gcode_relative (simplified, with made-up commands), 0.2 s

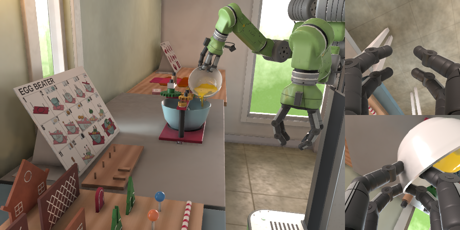R 510 -26 1071, 36 -32 -88, -27 86 -43, 0, tips 19 -3 144, 18 12 146, -18 9 146, -18 -4 145. L 243 555 984, 0 0 -100, -91 41 0, 29, tips 19 22 147, 18 -22 147, -18 -22 147, -18 22 146. Base. Camera 451 1303 1269, 14 -94 -31, -99 -16 3

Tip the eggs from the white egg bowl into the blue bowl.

T1 G91 G1 X3.8 Y7.2 Z4.6 A-3.5 B0.8 C1.7 S0.0
